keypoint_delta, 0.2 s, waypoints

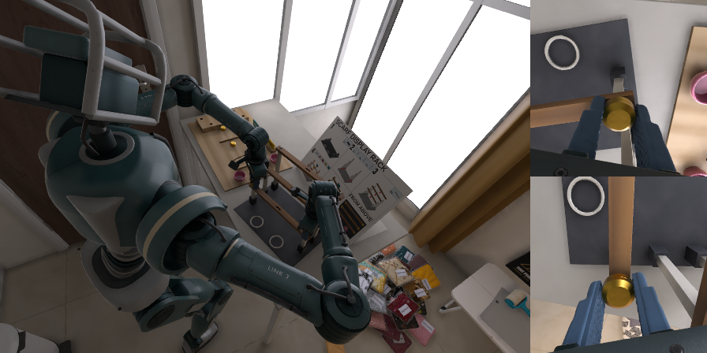R 194 738 429, 1 100 0, 56 -1 83, 28. L 15 738 630, 0 100 0, -34 0 94, 28. Base. Camera 869, 6 74 67, 100 -8 0

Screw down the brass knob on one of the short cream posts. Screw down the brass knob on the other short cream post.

R501499501506501528488501468 L501500500517500475479500526 B500500500
